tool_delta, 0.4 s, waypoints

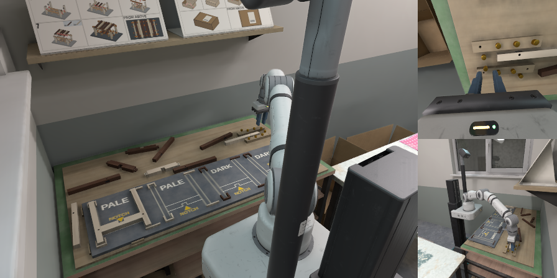R 255 689 1310, -6 99 10, -89 -1 -46, 24. Base. Camera 751, -1 51 86, 100 1 0

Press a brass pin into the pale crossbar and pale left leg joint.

R498496503500499500500 B500500500
